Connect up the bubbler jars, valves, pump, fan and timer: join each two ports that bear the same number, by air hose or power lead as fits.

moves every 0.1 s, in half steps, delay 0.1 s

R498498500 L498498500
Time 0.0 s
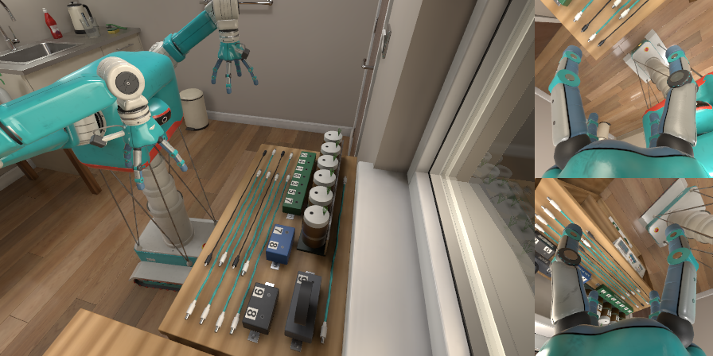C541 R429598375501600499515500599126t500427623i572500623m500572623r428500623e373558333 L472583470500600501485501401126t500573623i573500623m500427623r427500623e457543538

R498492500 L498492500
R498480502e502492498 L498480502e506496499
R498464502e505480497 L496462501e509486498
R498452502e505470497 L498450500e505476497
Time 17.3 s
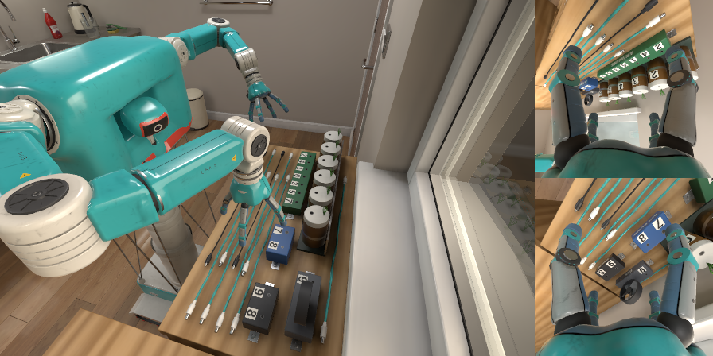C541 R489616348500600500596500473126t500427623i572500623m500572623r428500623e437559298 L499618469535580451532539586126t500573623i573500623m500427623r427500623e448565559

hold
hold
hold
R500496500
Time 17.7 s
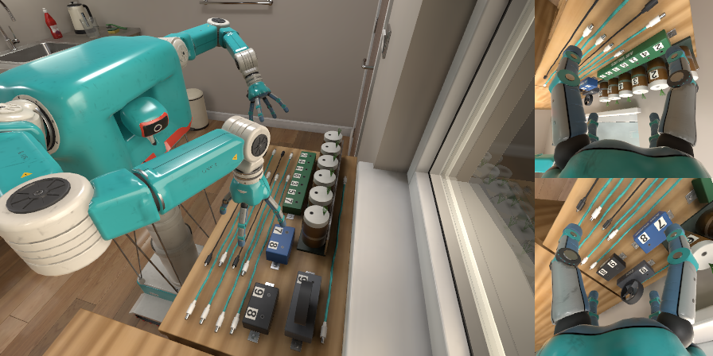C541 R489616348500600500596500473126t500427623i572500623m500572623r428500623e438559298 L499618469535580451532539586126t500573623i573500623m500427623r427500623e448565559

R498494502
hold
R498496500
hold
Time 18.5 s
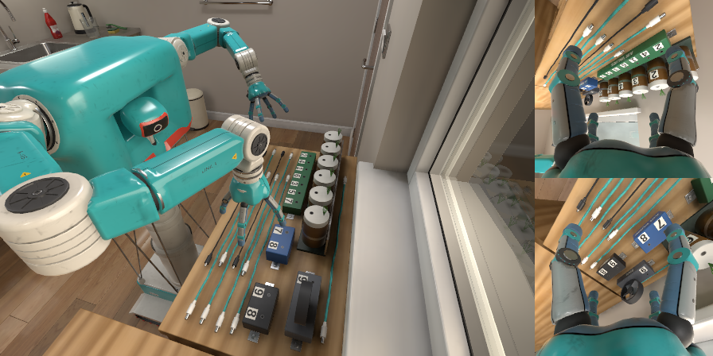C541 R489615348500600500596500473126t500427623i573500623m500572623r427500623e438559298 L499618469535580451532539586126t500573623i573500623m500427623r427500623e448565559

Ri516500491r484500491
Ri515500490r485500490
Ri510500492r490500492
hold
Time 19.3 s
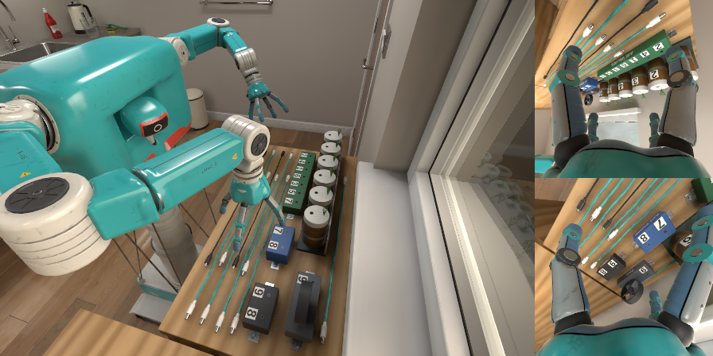C541 R489615348500600500596500473126t500428623i596500609m500572623r404500609e438559298 L499618469535580451532539586126t500572623i572500623m500428623r428500623e448566559

R498540500t500511500m500489500 L500530500t500489500i489500500m500511500r511500500
R500556500t500508499m500490499 L494532501t500492499i490500499m500510499r510500499
R498572500t500506500m500489500 L494530501t500494500i489500500m500511500r511500500
R498582500t500505500m500489500 L496524499t500495500i489500500m500511500r511500500
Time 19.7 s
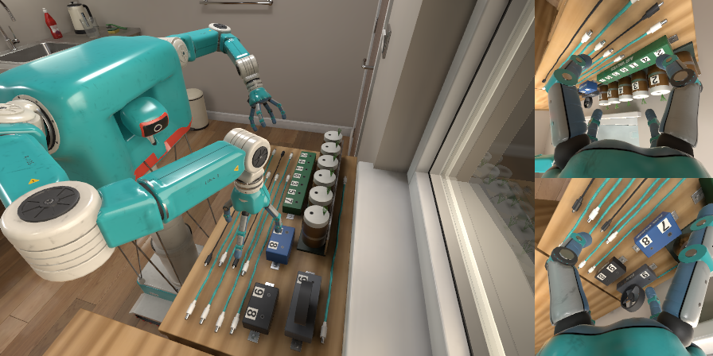C541 R489626348500600500596500473102t500442623i597500608m500557623r403500608e438566298 L499625469535580451532539586102t500558623i557500623m500443623r443500623e448572559

R498582502t500506500m500488500 L498512500t500494500i488500500m500512500r512500500
R498576502t500507500m500489498 Lt500493500i495500500m500505500r505500500
R496568501t500508500m500489494 Lt500492500i495500500m500505500r505500500
R498560500t500508500m500488490 Lt500492500i497500500m500503500r503500500
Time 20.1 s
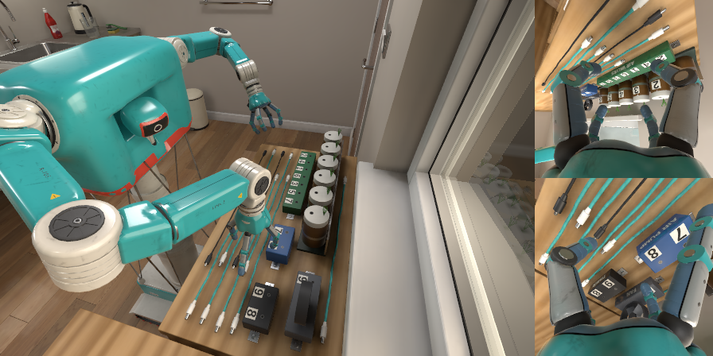C541 R489643348499600500596501473080t500450623i596500608m500543622r404500608e438575300 L499628469535580451532539586083t500550623i546500623m500454623r454500623e448574559

R498550500t500508499m500488490e502522509 Lt500499500i492500499m500508499r508500499
R498538500t500507496m500488493 Lt500486498i473500494m500527494r527500494
R498524502t500509493m500489497 L498498500t500495499i494500499m500506499r506500499
R498514502t500511490m500489499 Lt500499500i507500501m500493501r493500501
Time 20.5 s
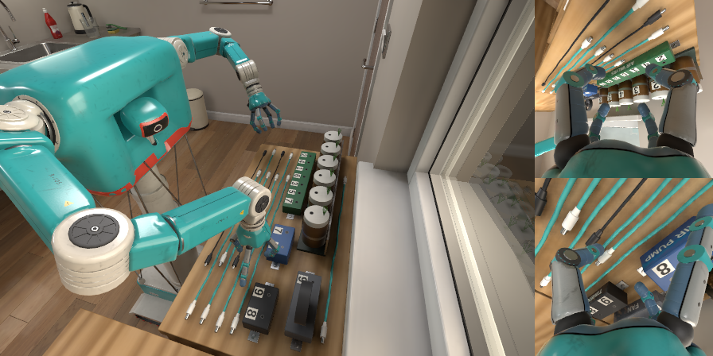C541 R489654348499600500596501473055t500460621i596500608m500528612r404500608e438580302 L499628469535580451532539586057t500540623i530500621m500470621r470500621e448574559

R500506500t500512492m500488500
Rt500509495m500495500
Rt500507498m500495500
R498496500t500505499 Lt500501500
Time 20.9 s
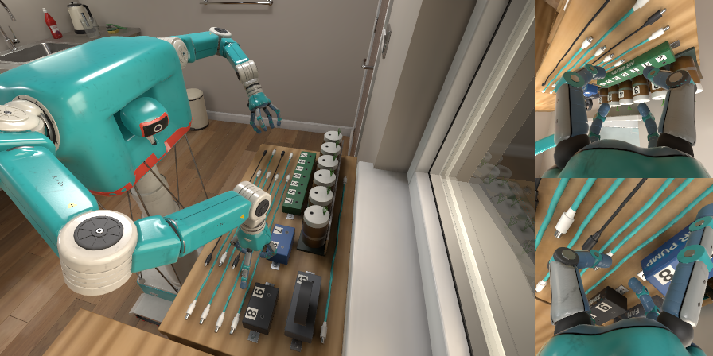C541 R489655348500600500596500473031t500473612i596500608m500518611r404500608e438580302 L499628469535580451532539586070t500542623i542500623m500458623r458500623e448574559

Rt500505500m500497500
Rt500507500
hold
Rt500505500
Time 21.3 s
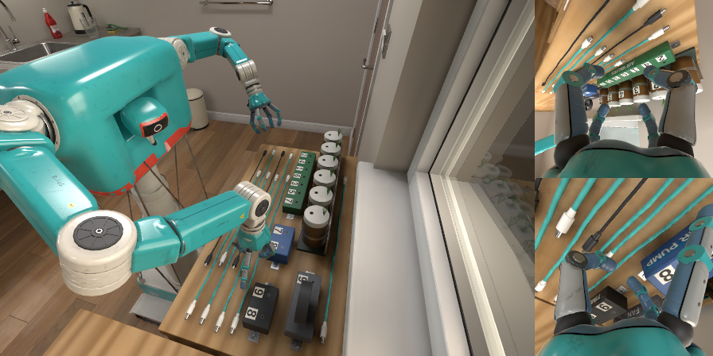C541 R489655348500600500596500473021t500481611i596500608m500515611r404500608e438580302 L499628469535580451532539586072t500543623i542500623m500458623r458500623e448574559

Rt500502500
R500500500500502500500t500504497i499500501m500492495r501500501
R502508500500504500500t500502499i499500500m500497498r501500500
R504518499500510500500t500501501m500501501
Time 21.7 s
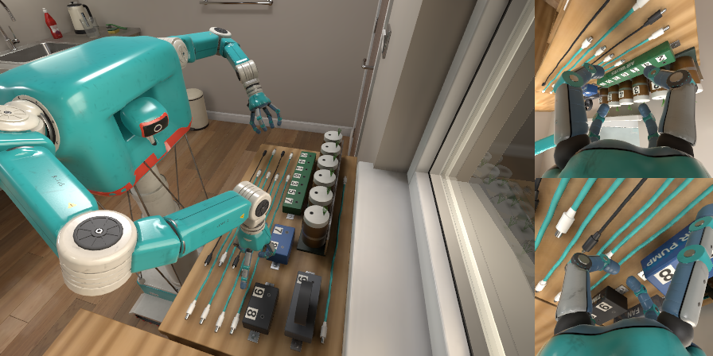C541 R489656348500600500596500472012t500485610i596500609m500511609r404500609e438581302 L499628469535580451532539586072t500543623i542500623m500458623r458500623e448574559

R507526497500514500500i501500499r499500499
R506528499500514500500t500500501i502500498r498500498
R506528499500512500500i502500498r498500498
R502524498498508500500i503500497m500501500r497500497
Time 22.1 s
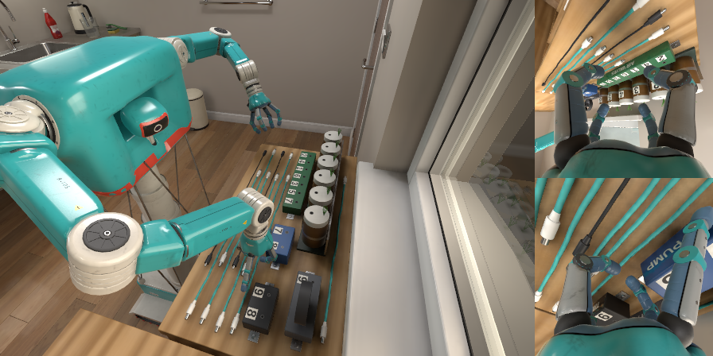C541 R491661348499600500593501463015t500485611i594500611m500513611r406500611e439585305 L499628469535580451532539586072t500543623i542500623m500458623r458500623e448574559

R500518500i502500499
R500512500500502498500i502500498r497500497
R500508500i502500498
R500506500i503500497r496500496 L500498500
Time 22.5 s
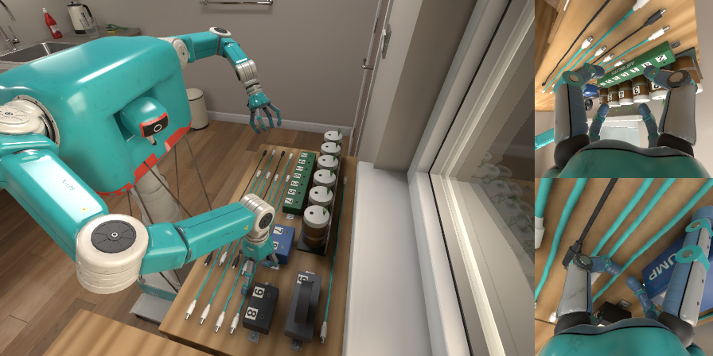C541 R491665348500600500592500461015t500485611i594500610m500514611r406500611e438587306 L499628469535580451532539586072t500543623i542500623m500458623r458500623e448574559

Rr496500496
R500504498i503500497r495500495
Rr495500495
Rr495500495
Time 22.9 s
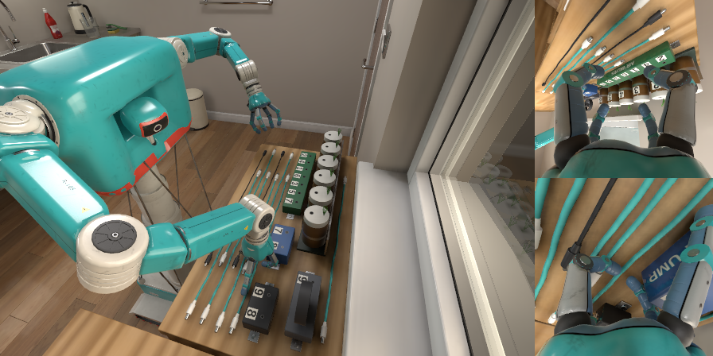C541 R491666348500600500592500461015t500486611i595500609m500514611r405500609e439587306 L499628469535580451532539586072t500543623i542500623m500458623r458500623e448574559

Ri502500499
hold
Rr498500497
Ri503500498r499500499
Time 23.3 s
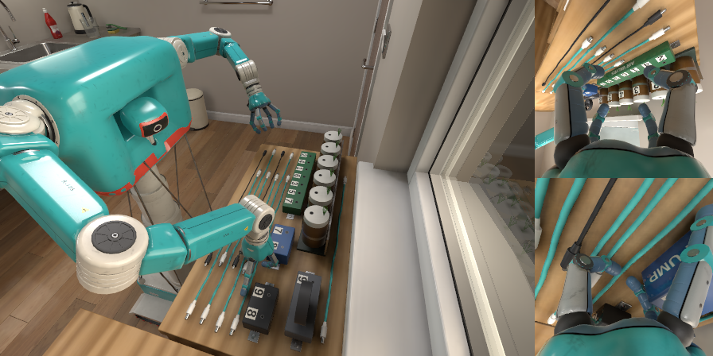C541 R491666348500600500592500461015t500486611i596500609m500514611r403500607e438587306 L499628469535580451532539586072t500543623i542500623m500458623r458500623e448574559

hold
Rt500505500i501500499m500495500r501500500
Ri499500500
Rt500505500m500495500
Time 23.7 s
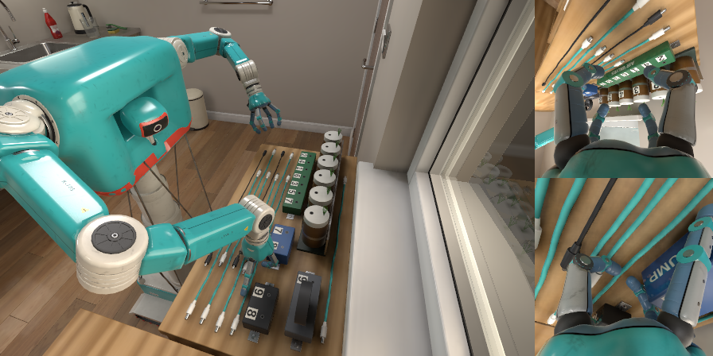C541 R491666348500600500592500461013t500487611i596500608m500513611r404500608e438587306 L499628469535580451532539586072t500543623i542500623m500458623r458500623e448574559

Rt500505500m500495500
Rt500504500m500495500
Rt500505500m500495500
Rt500499500m500494500
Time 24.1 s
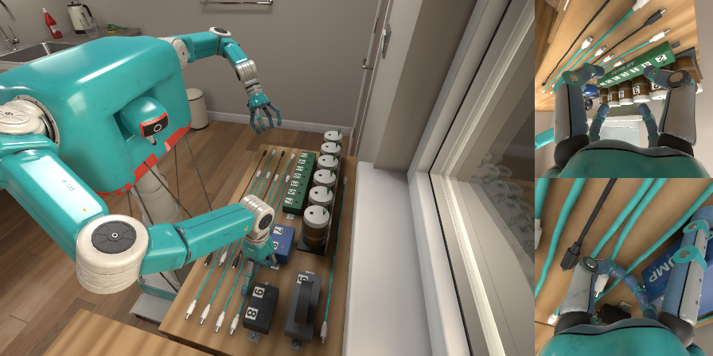C541 R491666348500600500592500461002t500492612i594500611m500508612r405500610e438587306 L499628469535580451532539586072t500543623i542500623m500458623r458500623e448574559

Rt500501499m500497498
Rt500505497i502500499m500493495r499500499
Rt500508495i499500501m500490492r501500501
Rt500509494i496500503m500488491r504500503
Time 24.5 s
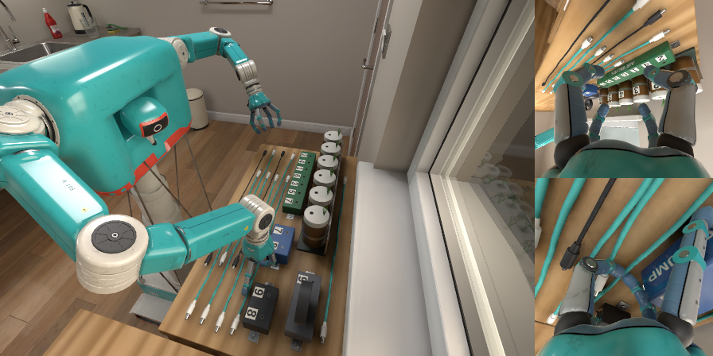C541 R491665348500600500592500461001t500492612i594500611m500507612r407500611e438587306 L499628469535580451532539586072t500543623i542500623m500458623r458500623e448574559

Ri494500505r506500504
Rr506500504
R500502498i495500504r505500504
R500498498i494500505m500488490
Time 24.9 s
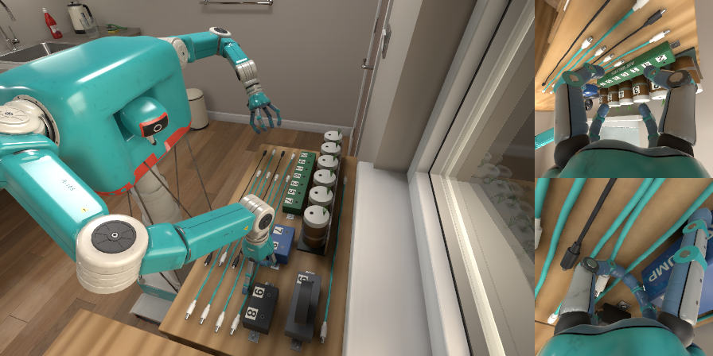C541 R491665348500600500592500461001t500493612i591500613m500507612r410500614e439587306 L499628469535580451532539586072t500543623i542500623m500458623r458500623e448574559

R500490498r504500503
R500482498r504500503
R500470498
R500462500i497500502
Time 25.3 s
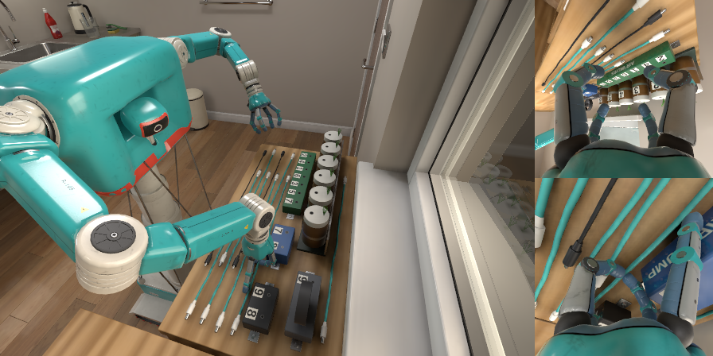C541 R491663348500600500592500461001t500493612i586500617m500507612r414500617e438585305 L499628469535580451532539586072t500543623i542500623m500458623r458500623e448574559

R500466500
R502476500
Ri499500500
R500494500
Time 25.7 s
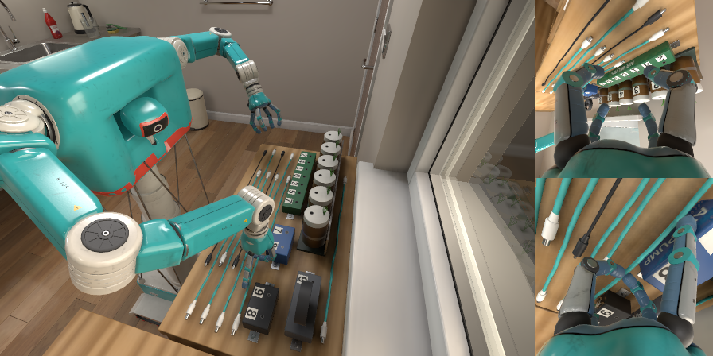C541 R491658348500600500592500461001t500493612i583500619m500507612r415500618e438583304 L499628469535580451532539586072t500543623i542500623m500458623r458500623e448574559

Ri499500500
R500496500i497500502
Ri496500502
hold
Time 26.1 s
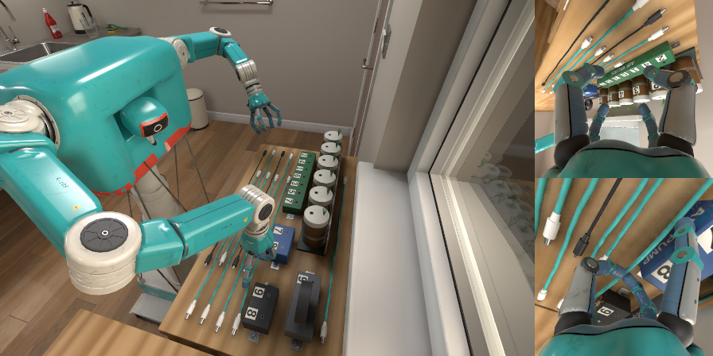C541 R491658348500600500592500461001t500493612i581500620m500507612r415500618e438583304 L499628469535580451532539586072t500543623i542500623m500458623r458500623e448574559

Ri498500501
Ri498500501
Ri497500501
Ri498500501
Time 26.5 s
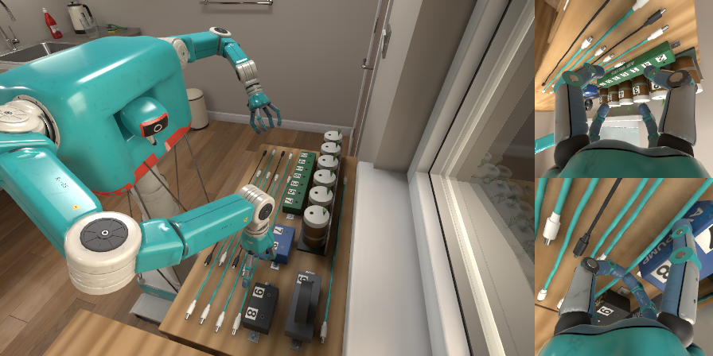C541 R491657348500600500592500461001t500493612i579500620m500507612r415500618e438583304 L499628469535580451532539586072t500543623i542500623m500458623r458500623e448574559

Ri497500501
hold
hold
R498490500
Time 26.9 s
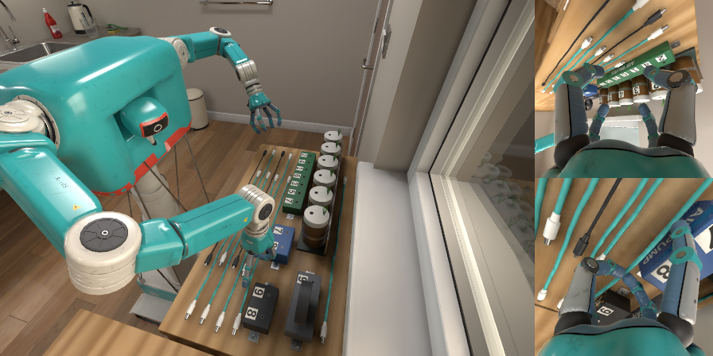C541 R491657348500600500592500461001t500493612i577500621m500507612r415500618e438583303 L499628469535580451532539586072t500543623i542500623m500458623r458500623e448574559

R498482500
R498472502
R498464502
R498452502e504470493
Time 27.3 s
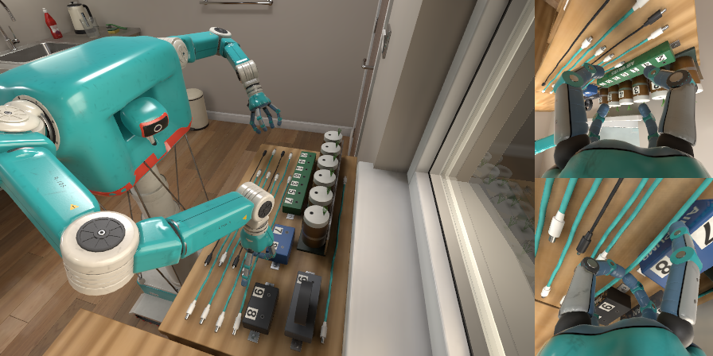C541 R491654348500600500592500461001t500493612i576500622m500507612r415500618e438580302 L499628469535580451532539586072t500543623i542500623m500458623r458500623e448574559

R496444501
R495434503
R495424503
R494414501
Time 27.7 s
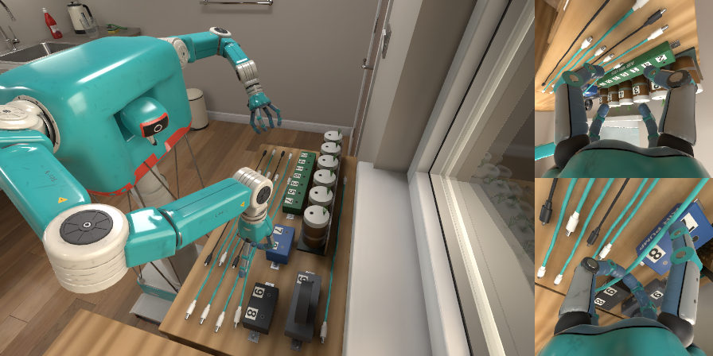C541 R490641348500600500592500460001t500493612i576500622m500507612r415500618e438572300 L499628469535580451532539586072t500543623i542500623m500458623r458500623e448574559

R493404503
R493398503
R493394503e499440496
R494396509
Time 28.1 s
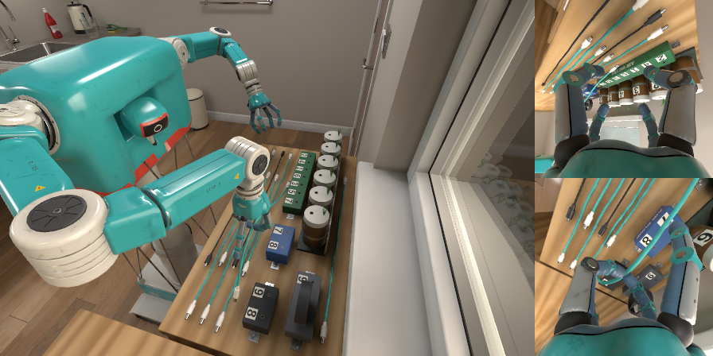C541 R489621348501600500592499460001t500493612i576500622m500507612r415500618e437561298 L499628469535580451532539586072t500543623i542500623m500458623r458500623e448574559

R495400515502500500500
R496406526504502501500
R499412533
R501418543502502498500
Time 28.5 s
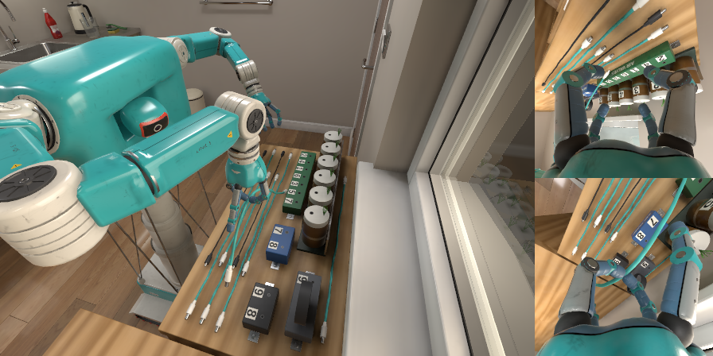C541 R488600353500600501591500460001t500493612i576500622m500507612r415500618e439551300 L499628469535580451532539586072t500543623i542500623m500458623r458500623e448574559

R503424552505502497500
R503430560507504497500
R505436567507504497500
R507442577507504495500e526468549
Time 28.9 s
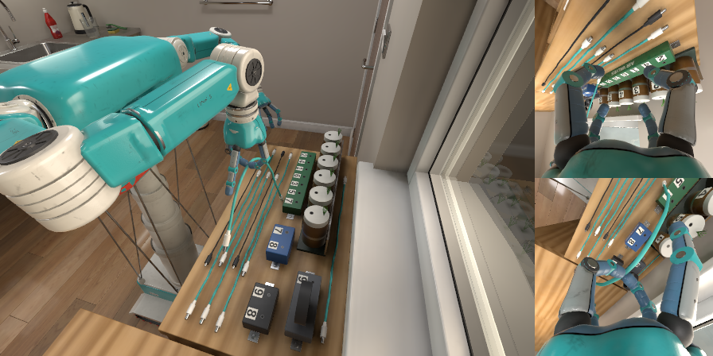C541 R488585364502600505591500458001t500493612i576500622m500507612r415500618e443544308 L499628469535580451532539586072t500543623i542500623m500458623r458500623e448574559

R507448586507506495500e527468555
R508452590509506496500e527472561
R509454594509506496500
R509454596509506496500
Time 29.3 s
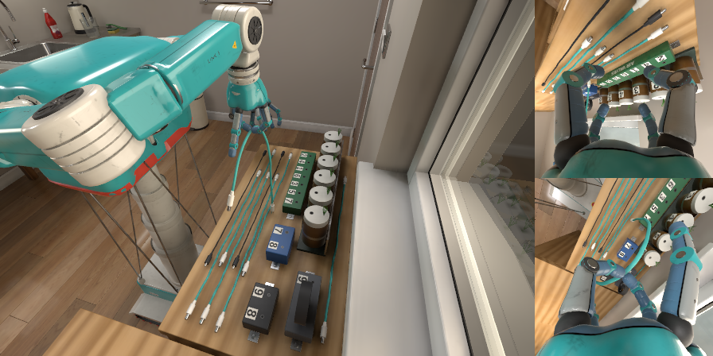C541 R490574383506599511589500454001t500493612i576500622m500507612r415500618e449538321 L499628469535580451532539586072t500543623i542500623m500458623r458500623e448574559

R509454596510506494500
R508458592510506494500
R507460586507504495500
R509462580507504495500
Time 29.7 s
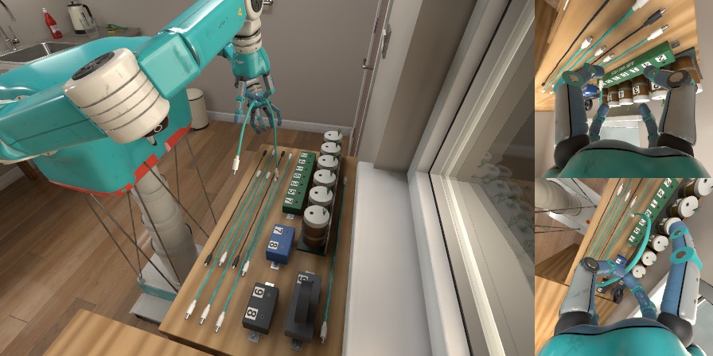C541 R493565403510598516587500450001t500493612i576500622m500507612r415500618e453533337 L499628469535580451532539586072t500543623i542500623m500458623r458500623e448574559

R506466571507504495500
R505472561507504497500
R505476552505504497500
R505478542505502497500
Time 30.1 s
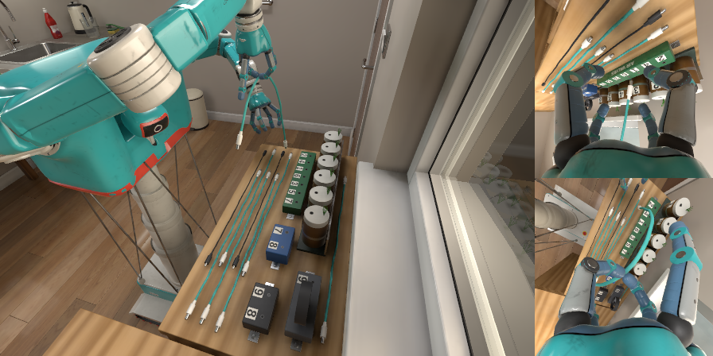C541 R495559418512597521585500448001t500493612i576500622m500507612r415500618e454530349 L499628469535580451532539586072t500543623i542500623m500458623r458500623e448574559

R503480533503502497500
R501486525502502498500
R500490518
R500494508502500498500
